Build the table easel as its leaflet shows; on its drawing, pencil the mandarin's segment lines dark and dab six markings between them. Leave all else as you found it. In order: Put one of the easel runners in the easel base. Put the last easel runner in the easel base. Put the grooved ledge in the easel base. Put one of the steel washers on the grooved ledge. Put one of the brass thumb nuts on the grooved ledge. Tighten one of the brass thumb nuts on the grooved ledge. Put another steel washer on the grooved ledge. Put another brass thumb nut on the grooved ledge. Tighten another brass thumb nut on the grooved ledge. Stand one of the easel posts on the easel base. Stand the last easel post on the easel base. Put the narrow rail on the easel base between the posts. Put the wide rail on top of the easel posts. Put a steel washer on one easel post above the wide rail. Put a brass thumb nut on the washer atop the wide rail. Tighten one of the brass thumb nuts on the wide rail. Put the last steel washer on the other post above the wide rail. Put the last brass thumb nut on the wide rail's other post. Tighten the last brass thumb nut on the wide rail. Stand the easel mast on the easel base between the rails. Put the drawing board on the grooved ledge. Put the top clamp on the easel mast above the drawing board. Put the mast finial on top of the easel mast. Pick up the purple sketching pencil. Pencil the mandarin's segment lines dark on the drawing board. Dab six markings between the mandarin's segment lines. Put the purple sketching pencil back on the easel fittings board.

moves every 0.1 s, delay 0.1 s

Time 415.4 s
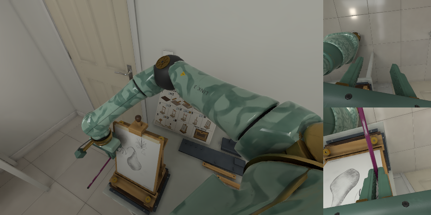C542 R447635321500600500410500543006e507541330 L372602239500600500429500571054e378550167 E465542

R504495501
R506494501
R506494500
R506495500
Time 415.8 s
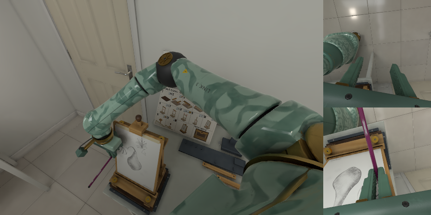C542 R448634321500600500410500543006e509540331 L372602239500600500429500571054e379550167 E465542

R506495500
R507495499
R507495499
R507496498
